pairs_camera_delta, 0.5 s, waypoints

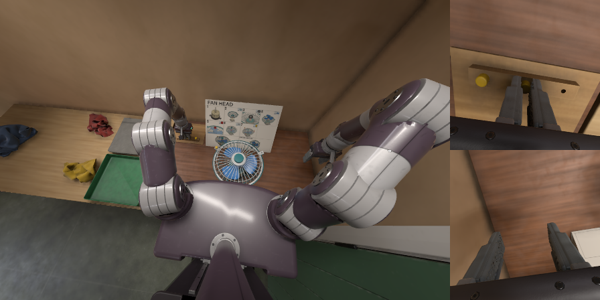R 410 46 698, 0 46 89, -99 -10 6, 60. L -246 -87 983, 0 45 89, -99 -11 5, 13. Base. Camera 873, 0 -45 -89

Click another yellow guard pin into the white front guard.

R: position x=+0 y=+0 z=+1 rotation rx=+0.0 ry=-0.1 rz=+0.0 | L: position x=+14 y=-11 z=-57 rotation rx=-0.1 ry=+0.4 rz=-0.3 grip=-13 | base forward=+1 left=+0 turn_left=+0.0
